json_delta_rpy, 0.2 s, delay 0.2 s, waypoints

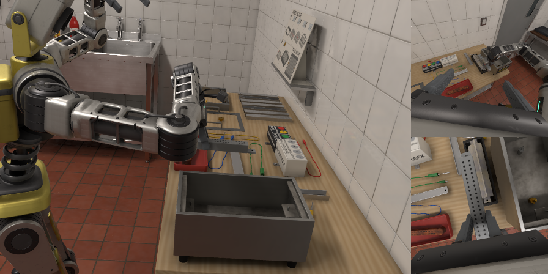R 474 -182 194, 30 -15 -94, -44 -90 0, 28. L 344 133 539, 46 -69 -55, -87 -48 -12, 110. Base. Camera -10 -1084 657, 43 81 -40, 90 -44 8

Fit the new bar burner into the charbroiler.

{"right": {"position": {"x": -10.1, "y": -46.5, "z": 4.5}, "rotation": {"roll": 0.0, "pitch": -0.9, "yaw": -0.7}, "grip": 0.16}, "left": {"position": {"x": 0.3, "y": 0.3, "z": -0.3}, "rotation": {"roll": 0.1, "pitch": 0.0, "yaw": 0.0}}, "base": {"forward": -0.6, "left": 0.0, "turn_left": 0.0}}
